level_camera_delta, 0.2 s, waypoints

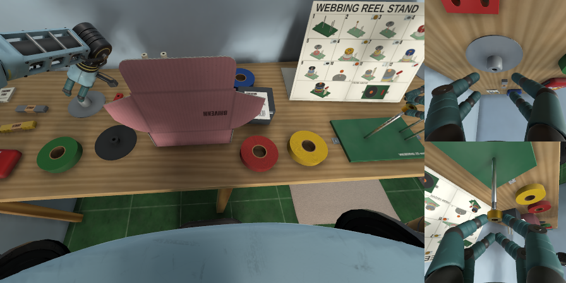R 503 324 298, -60 68 42, -58 0 -82, 20, tips 18 -18 131, 19 18 131, -19 6 130, -19 -6 130. L -455 423 450, -66 75 5, -8 0 -100, 51, tips 19 34 131, 19 -33 131, -19 -34 131, -19 34 131. Base. Camera 1303, 0 87 50, 100 0 0

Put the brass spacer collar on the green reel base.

R500506501500500500485t500506498i500490497m500493497r500507497 L500500500500500500501t500500500i500500500m500500500r500500500 B500500500
